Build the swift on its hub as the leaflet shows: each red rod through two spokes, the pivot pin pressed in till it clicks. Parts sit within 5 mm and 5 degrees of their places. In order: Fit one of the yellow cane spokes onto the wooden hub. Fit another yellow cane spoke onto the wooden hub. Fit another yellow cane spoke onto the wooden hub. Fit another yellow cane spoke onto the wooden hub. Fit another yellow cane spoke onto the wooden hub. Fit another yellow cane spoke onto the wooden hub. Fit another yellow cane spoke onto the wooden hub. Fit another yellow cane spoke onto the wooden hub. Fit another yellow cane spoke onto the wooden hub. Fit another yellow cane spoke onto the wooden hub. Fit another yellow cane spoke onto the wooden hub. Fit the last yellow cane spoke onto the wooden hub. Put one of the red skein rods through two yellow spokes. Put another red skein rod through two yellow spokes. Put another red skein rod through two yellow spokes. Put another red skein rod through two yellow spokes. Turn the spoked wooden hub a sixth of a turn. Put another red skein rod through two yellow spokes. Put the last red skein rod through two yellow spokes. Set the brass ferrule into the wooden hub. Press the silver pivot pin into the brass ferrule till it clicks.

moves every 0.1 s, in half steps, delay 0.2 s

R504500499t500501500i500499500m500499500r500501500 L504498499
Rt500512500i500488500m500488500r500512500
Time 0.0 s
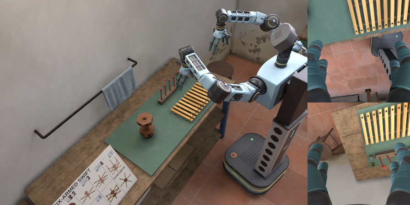C547 R587751605500600500420500440112t519434631i519566631m481566631r481434631e662714599 L525761533500600500580500560112t519566631i519434631m481434631r481566631e560721467

R504502499
Rt500511500i500489500m500489500r500511500
Rt500510499i500490499m500490499r500510499
Rt500511500i500490500m500490500r500510500
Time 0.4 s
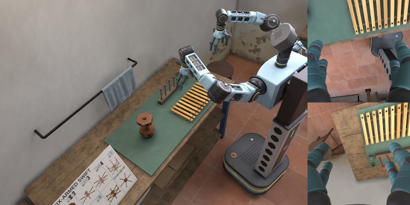C547 R587751605500600500420500440095t519445631i519556632m481556632r481444632e662714599 L525761533500600500580500560112t519566631i519434631m481434631r481566631e560721467

Rt500511500i500489500m500489500r500511500
R504500499t500512500i500489500m500489500r500511500
Rt500512500i500489500m500489500r500511500
Rt500512500i500489500m500489500r500511500
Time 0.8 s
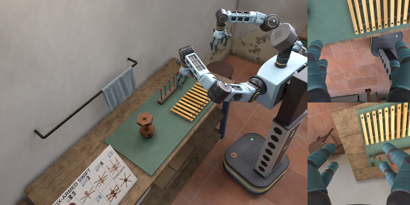C547 R587751605500600500420500440071t519457631i519545631m481545631r481455631e662714599 L525761533500600500580500560112t519566631i519434631m481434631r481566631e560721467

Rt500512500i500489500m500489500r500511500
Rt500512500i500488500m500488500r500512500
Rt500505500i500488500m500488500r500512500
Rt500506500i500489500m500489500r500511500
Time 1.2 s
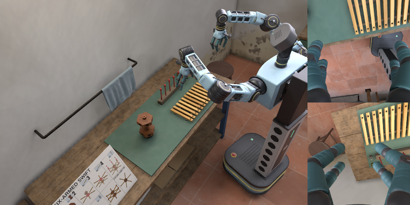C547 R587751605500600500420500440044t519472631i519532632m481532632r481468632e662714599 L525761533500600500580500560112t519566631i519434631m481434631r481566631e560721467

R504492499i500494500m500494500r500506500e498496499 L504492499e499494502
R504480499t500505499i500494498m500494498r500506498e498484499 L504480499e499480502
R504464499t500515495i500479492m500479492r500521492e498466499 L504462499e499464502
R504448499t500501500i500499500m500499500r500501500e496454499 L504446499e499450504
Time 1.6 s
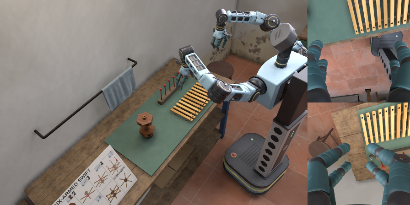C547 R587751605500600500420500440026t519479631i519521632m481521632r481479632e662714599 L525760533500600500580500560112t519566631i519434631m481434631r481566631e560721467

R504434501t500497501e495448495 L504434499e501440504
R504432501e495446495 L502432499e502438506
R504434499e495446495 L502434499e501440504
R504442499e495446497 L502440499e499442504
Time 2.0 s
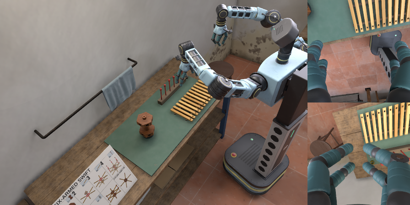C547 R587742605500600500420500440018t519482631i519516630m481516630r481484630e662707599 L525751533500600500580500560112t519566631i519434631m481434631r481566631e560714467

R504444499e498446499 L504444501e499444502
R504446499e498446501 L504444501e499444502
R504442501e498446501 L504442499e499442502
R504442501e496446499 L504440499e501442502
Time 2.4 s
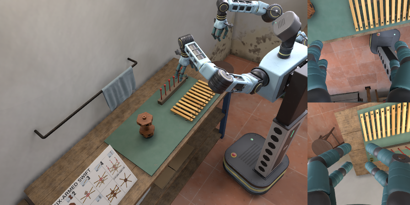C547 R587732605500600500420500440022t519481631i519519631m481519631r481481631e661697599 L525741533500600500580500560112t519566631i519434631m481434631r481566631e560704467

R504442499e498446499 L504442499e501444502
R504452499e499446502 L504450499e498448501
R504466499e501456504 L504466499e496458499
L504482499
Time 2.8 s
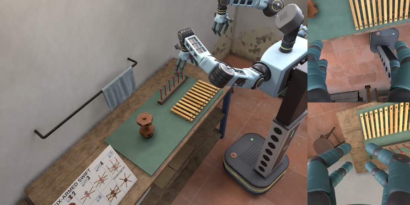C547 R587723605500600500420500440022t519481631i519519631m481519631r481481631e661688599 L525732533500600500580500560112t519566631i519434631m481434631r481566631e560694467

hold
R504496499
hold
L504496499
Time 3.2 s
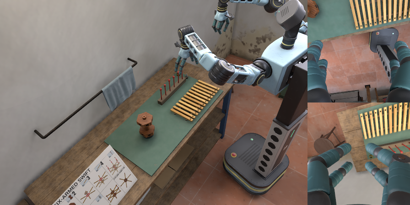C547 R587720605500600500420500440023t519481631i519519631m481519631r481481631e662682599 L525729533500600500580500560112t519566631i519434631m481434631r481566631e560689467

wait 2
B501503503
B502508508
B504515515
B506522522
